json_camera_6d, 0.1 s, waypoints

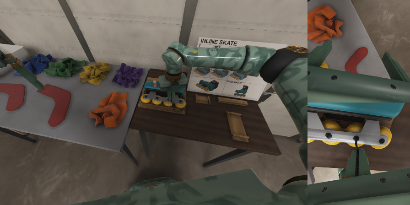R 83 -25 533, 4 64 77, 99 -15 7, 3. L -366 -19 277, 0 61 79, -81 47 -36, 110. Base. Camera 1317, 0 -61 -80
{"right": {"position": [0.083, -0.025, 0.533], "rotation": [-0.164, -0.753, 0.637, 0.985, -0.154, 0.073], "gripper": 0.003}, "left": {"position": [-0.366, -0.019, 0.277], "rotation": [0.591, 0.641, -0.490, -0.807, 0.469, -0.359], "gripper": 0.110}, "base": [0.000, 0.000, 0.000]}

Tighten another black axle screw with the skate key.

{"right": {"position": [0.073, -0.025, 0.533], "rotation": [0.334, -0.718, 0.611, 0.943, 0.243, -0.229], "gripper": 0.000}, "left": {"position": [-0.366, -0.020, 0.278], "rotation": [0.589, 0.641, -0.492, -0.808, 0.467, -0.359], "gripper": 0.110}, "base": [0.000, 0.000, -0.001]}
